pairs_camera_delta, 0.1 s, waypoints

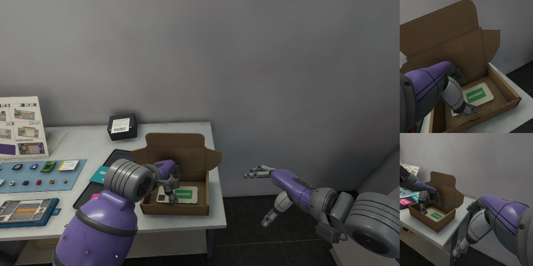R 141 160 466, -50 56 66, -19 -82 54, 96, tips 15 -12 123, 21 106 124, 4 106 125, -13 107 122. L -70 164 567, 26 73 63, -2 65 -76, 44, tips 15 -7 124, 15 -87 125, 6 -44 74, -10 -40 66. Base. Camera 549, 0 -76 -65

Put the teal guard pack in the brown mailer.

R: position x=-1 y=+1 z=+1 thumb thumb_x=+0 thumb_y=+0 thumb_z=+0 index index_x=+0 index_y=+0 index_z=+0 ring ring_x=+0 ring_y=+0 ring_z=+0 | L: position x=-58 y=-32 z=-26 rotation rx=-0.2 ry=+0.4 rz=+0.6 thumb thumb_x=+0 thumb_y=-1 thumb_z=+0 index index_x=+0 index_y=+0 index_z=+0 middle middle_x=+0 middle_y=+1 middle_z=-1 ring ring_x=+0 ring_y=+0 ring_z=+0 | base forward=+0 left=+0 turn_left=+0.0
